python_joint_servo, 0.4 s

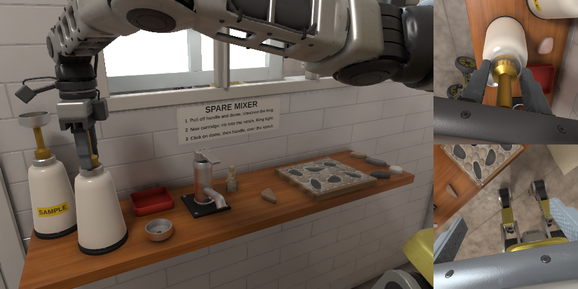R joints 117 3 -82 88 -63 99 -90, 335 67 378, 0 0 -100, 0 -100 0, 110. L joints 60 121 -81 80 -72 76 -120, 128 692 193, 0 1 -100, 98 21 0, 40. Torso joints 401. Base. Camera -394 411 406, 94 5 -34, 5 -100 -2
right.servo_j([2.039, 0.046, -1.430, 1.538, -1.103, 1.731, -1.578])
right.gripper.move(0.110)
left.servo_j([1.052, 2.110, -1.420, 1.390, -1.260, 1.328, -2.099])
left.gripper.move(0.040)
torso.move(0.401)
base.move(0.000, 0.000, 0.000)

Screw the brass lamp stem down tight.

right.servo_j([2.037, 0.046, -1.431, 1.540, -1.104, 1.729, -1.577])
left.servo_j([0.960, 2.114, -1.404, 1.383, -1.188, 1.283, -1.163])
